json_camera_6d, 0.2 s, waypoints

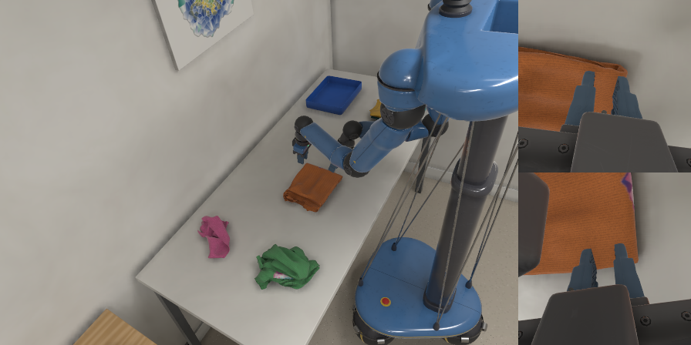R 325 -24 1713, -19 64 74, 56 -55 62, 23. L 197 -63 1784, 7 59 80, 53 -71 47, 23. Base. Camera 2086, -16 -72 -68
{"right": {"position": [0.325, -0.024, 1.713], "rotation": [-0.806, -0.534, 0.254, 0.560, -0.552, 0.618], "gripper": 0.023}, "left": {"position": [0.197, -0.063, 1.784], "rotation": [-0.848, -0.392, 0.357, 0.526, -0.705, 0.475], "gripper": 0.023}, "base": [0.000, 0.000, 0.000]}

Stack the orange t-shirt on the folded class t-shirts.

{"right": {"position": [0.323, -0.023, 1.712], "rotation": [-0.806, -0.535, 0.253, 0.561, -0.556, 0.614], "gripper": 0.023}, "left": {"position": [0.195, -0.061, 1.783], "rotation": [-0.848, -0.392, 0.358, 0.526, -0.709, 0.470], "gripper": 0.023}, "base": [0.000, 0.000, 0.000]}
